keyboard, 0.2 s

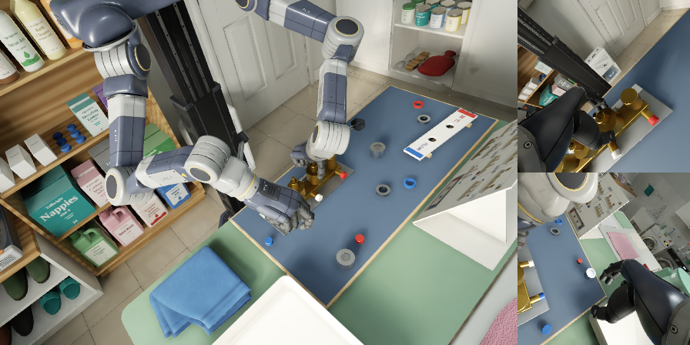R -69 592 407, 0 100 0, 97 0 -24, 52, tips 15 13 124, 24 80 125, 6 80 126, -10 40 66, -21 39 60. L 6 696 642, -1 100 -1, 49 0 -87, 42, tips 14 -18 124, 24 -75 125, 7 -75 125, -10 -43 56, -22 -42 51. Base. Camera 780, -16 71 68, 98 22 0

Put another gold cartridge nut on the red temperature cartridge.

L> e1 x15
